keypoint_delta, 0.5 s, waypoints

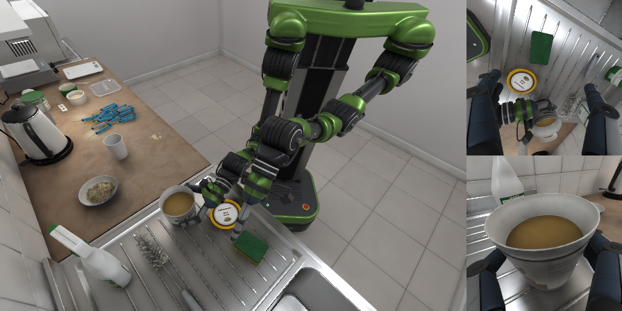R -154 657 357, -91 29 -30, -33 -5 94, 94, tips 0 -55 145, 12 56 146, -12 56 146. L 58 542 280, -12 98 -13, -50 -17 -85, 126, tips 0 75 145, 12 -74 146, -12 -74 146. Camera 765, 2 74 67, 100 -3 0

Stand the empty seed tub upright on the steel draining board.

R505524501497492510505504482t500515501i500487501m500488501 L500500500t500500500i500499500m500499500
